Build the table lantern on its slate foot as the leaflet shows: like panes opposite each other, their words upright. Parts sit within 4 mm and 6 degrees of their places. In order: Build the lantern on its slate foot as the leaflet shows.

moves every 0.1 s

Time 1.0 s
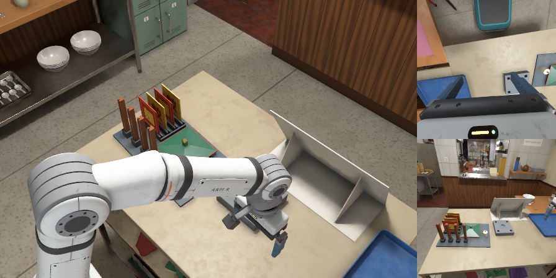C549 R524721364500600500433500575110e447624328

hold
B504500505
B513500517
B524501536
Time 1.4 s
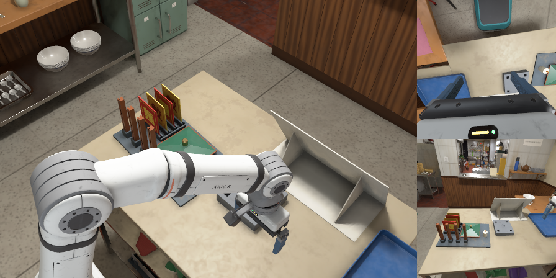C549 R525721367500600500432500574110e448624330

R501501503 B533501553
B539502566
R500500501 B539503570
B534503567
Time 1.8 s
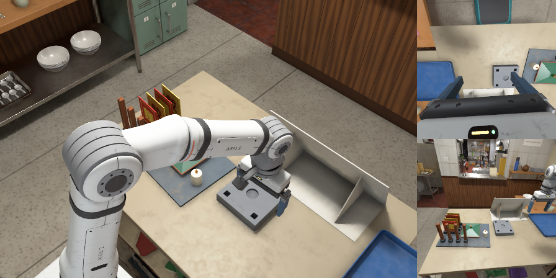C549 R528722393499600500423500564110e456624344

R499500500 B524503552
B512505528
hold
R500499497
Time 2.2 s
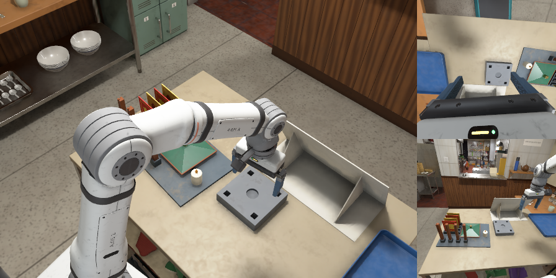C549 R526721402500600500419500559110e459624350

hold
hold
hold
hold
